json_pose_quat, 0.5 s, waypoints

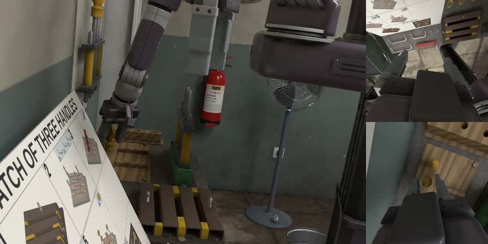R 533 -90 39, 35 -27 -90, -62 -78 0, 42. L 165 409 336, 1 0 -100, 0 -100 0, 94. Camera 33 987 386, 25 -94 -23, -95 -29 13
{"right": {"position": [0.533, -0.090, 0.039], "rotation": [0.072, 0.920, -0.321, 0.214], "gripper": 0.042}, "left": {"position": [0.165, 0.409, 0.336], "rotation": [0.002, -1.000, 0.000, -0.004], "gripper": 0.094}}

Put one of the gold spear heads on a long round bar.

{"right": {"position": [0.536, -0.092, 0.028], "rotation": [0.073, 0.919, -0.320, 0.217], "gripper": 0.000}}
